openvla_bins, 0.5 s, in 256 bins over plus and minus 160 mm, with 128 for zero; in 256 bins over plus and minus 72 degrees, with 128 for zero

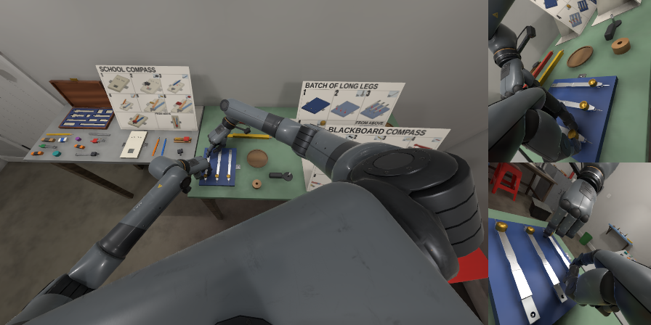R -127 -65 805, -12 54 83, -84 38 -38, 0, tips 35 77 94, 30 110 120, 6 40 65, -13 38 59. L -175 56 726, -1 48 88, -66 66 -36, 3, tips 16 -33 124, 25 -60 125, 6 -44 75, -13 -40 66. Base. Head -24 61. Camera 696, 0 -48 -88

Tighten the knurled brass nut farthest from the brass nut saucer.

128 128 128 128 128 128 0 128 128 128 128 128 128 128 128 128 128 128 128 128 128 128 128 134 139 0 131 107 118 126 148 117 128 128 124 128 128 124 128 128 128 128 128
